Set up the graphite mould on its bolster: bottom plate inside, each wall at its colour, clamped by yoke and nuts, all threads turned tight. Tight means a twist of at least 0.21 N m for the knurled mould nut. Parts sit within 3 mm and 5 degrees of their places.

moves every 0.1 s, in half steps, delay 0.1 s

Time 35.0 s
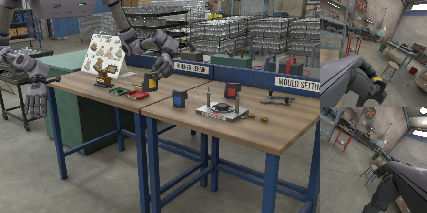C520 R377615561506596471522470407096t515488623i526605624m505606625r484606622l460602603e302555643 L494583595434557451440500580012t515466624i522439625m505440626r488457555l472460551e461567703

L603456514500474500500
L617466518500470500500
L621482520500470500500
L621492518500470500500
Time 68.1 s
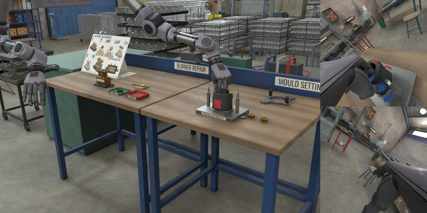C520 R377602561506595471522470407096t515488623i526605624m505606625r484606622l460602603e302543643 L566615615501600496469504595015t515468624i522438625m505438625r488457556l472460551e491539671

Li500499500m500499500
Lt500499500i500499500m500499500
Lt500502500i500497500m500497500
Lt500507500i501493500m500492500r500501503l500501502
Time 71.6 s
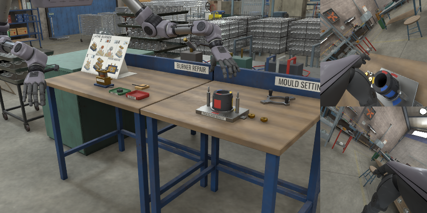C520 R377602561506595471522470407096t515488623i526605624m505606625r484606622l460602603e302543643 L566595615501600497469503595096t515537608i529368605m505367606r481368602l455376584e491541681

Lr500499500 B504504500
B512510500
B522517499
B531523499
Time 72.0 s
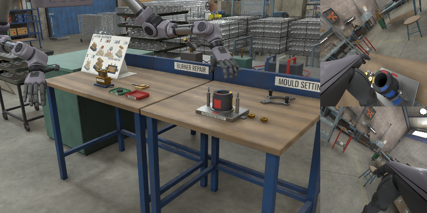C520 R380602560506596471522470407096t515488623i526605624m505606625r484606622l460602603e307543642 L569595615501600497469503595096t515537607i529368605m505367606r481367601l455375582e496541680

B539529499
B545534499
B550539499
B554541499
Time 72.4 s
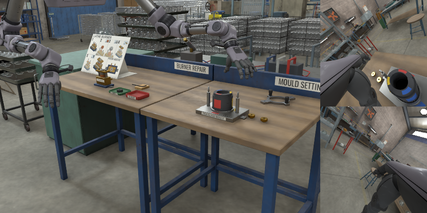C520 R400602555506595471522470407096t515488623i526605624m505606625r484606622l460602603e329543637 L589595609501600497469503595096t515537607i529368605m505367606r481367602l455375582e518541674

B555542499
B555542499
B554542498
B552540498
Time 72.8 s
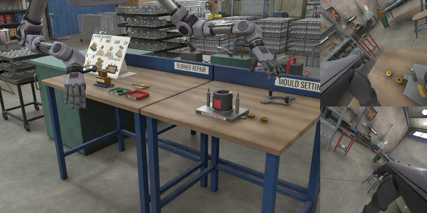C520 R428602548506595471522470407096t515488623i526605624m505606625r484606622l460602603e357543630 L617595601501600497469503595096t515537607i529368605m505367606r481367602l455375582e546541666

B547535499
B541531499
B534526499
B526520499
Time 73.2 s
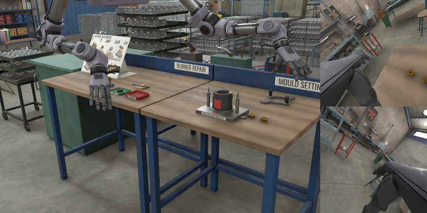C520 R450602542506595471521470407096t515488623i526605624m505606625r484606622l460602603e378543625 L640595594501600497470503595096t515537607i529368605m505367606r481367602l455375582e567541660

B517513500
B508506500
hold
hold
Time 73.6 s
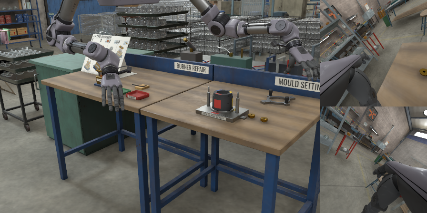C520 R458602540506596471521470407096t515488623i526605624m505606625r484606622l460602603e384543623 L648594592501600497470503595096t515537607i529368605m505367606r481367602l455375582e573541659

hold
hold
hold
hold
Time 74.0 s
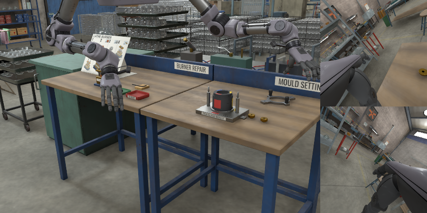C520 R457602540506595471521470407096t515488623i526605624m505606625r484606622l460602603e383543623 L647595592501600497470503595096t515537607i529368605m505367606r481367602l455375582e573541659

L501510522500492500500t500500499i500503503m500503503r500503503l501502503
L500524548500484500500t500496502i499507506m500507506r501506506l501505506
L499540580500476502500t500493506i499510509m500510509r501509508l502508509
L499548600500470502500t500491508i499511509m500511509r501511509l502509510
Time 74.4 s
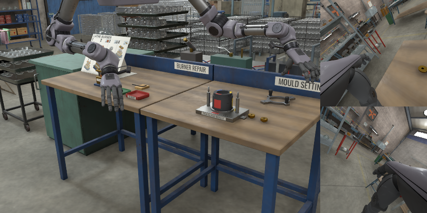C520 R457602540506596471521470407096t515488623i526605624m505606625r484606622l460602603e383543623 L647599601501600497461503592096t515534609i528374610m505373611r482372607l456380588e570543667

L500554612498464502500t500489508i499510508r501511508l502509509
L498556618498462502500t499489507i500506503m500504501r501506505l501505505
L498556616498464502500t499502500i500501501m500501501r500501500l500501500
L500554610500466502500t500501500i500501501m500503502r500501501l500501501
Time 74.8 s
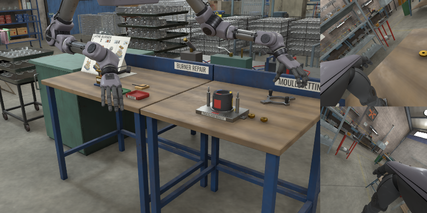C520 R457602540506596471521470407096t515488623i526605624m505606625r484606622l460602603e383543623 L647610625500600496438503579096t515523618i527383617m505380616r483382614l458387596e565542686

L499546592500472502500t500501499r500502501
L501538576500476502500t500497500
L500524550500484500500t500492504i500507503m500503501
L501516530500490500500t500477508i499513505m500508503
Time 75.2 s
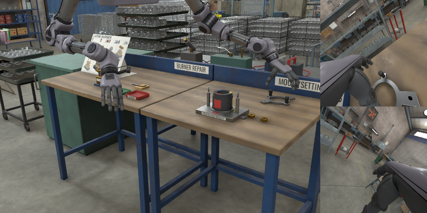C520 R458602540506596471521470407096t515488623i526605624m505606625r484606622l460602603e383543623 L647618641499600496426503567096t515522618i527385619m505383619r483383615l458388596e562541694

L501508516500494500500t500500499i500499499m500499500
L500504508i501495498m500497500
hold
Lt500506498
